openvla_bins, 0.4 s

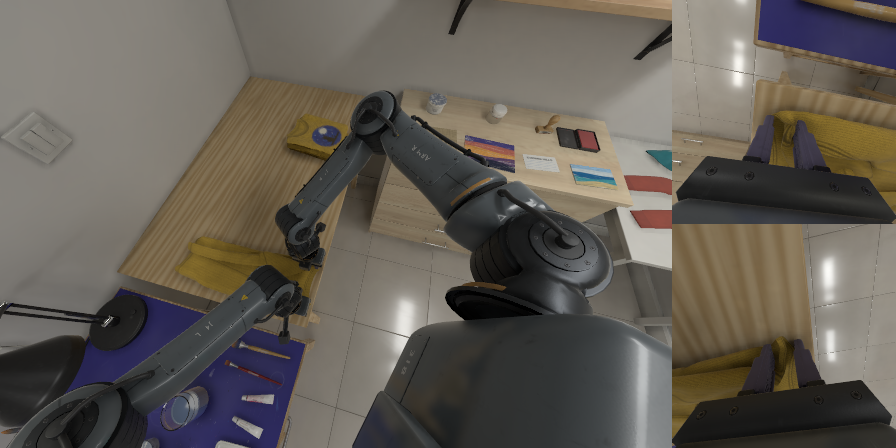R -84 137 781, 1 43 90, 97 23 -12, 29. L -124 265 720, 0 43 90, -97 -23 11, 30. Base. Head -56 65. Camera 783, 0 -43 -90

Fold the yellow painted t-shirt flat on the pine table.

134 130 128 128 128 128 108 134 130 128 128 128 128 107 128 128 128 128 128
